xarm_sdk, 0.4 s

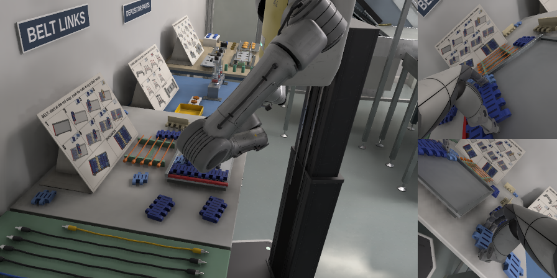R 124 -303 18, 4 -1 -100, 99 -10 4, 53, tips 13 16 134, 26 85 135, 6 85 135, -11 43 71. L 300 -15 55, 14 -3 -99, -95 27 -14, 97, tips 9 6 133, 26 -107 136, 7 -107 136, -11 -47 60. Base. Camera 429 1035 729, -12 -87 -48, -99 10 6
right.set_servo_cartesian([123.7, -303.5, 18.4, 177.4, 0.1, 84.3])
right.set_gripper_position(433)
right.move_thumb(13.0, 16.2, 133.8)
right.move_index(25.9, 85.2, 135.1)
right.move_middle(6.4, 85.2, 135.5)
right.move_ring(-10.9, 43.2, 71.3)
left.set_servo_cartesian([300.5, -15.4, 54.6, -171.8, 0.5, -105.8])
left.set_gripper_position(795)
left.move_thumb(9.4, 6.3, 132.9)
left.move_index(26.0, -107.0, 136.5)
left.move_middle(7.3, -106.9, 135.6)
left.move_ring(-11.3, -46.9, 60.2)
base.move(0.0, 0.0, 0.0)

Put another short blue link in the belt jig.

right.set_servo_cartesian([123.7, -303.4, 18.6, 177.4, 0.1, 84.3])
right.set_gripper_position(357)
right.move_thumb(13.3, 17.2, 133.8)
right.move_index(25.9, 77.7, 135.1)
right.move_middle(6.5, 77.7, 135.5)
right.move_ring(-10.9, 43.2, 71.4)
left.set_servo_cartesian([300.5, -15.2, 54.0, -171.7, 0.5, -105.7])
left.set_gripper_position(812)
left.move_thumb(9.1, 8.8, 132.8)
left.move_index(25.8, -106.7, 136.1)
left.move_middle(7.3, -111.3, 135.7)
left.move_ring(-11.3, -47.0, 60.3)
base.move(-0.1, 0.1, 0.0)
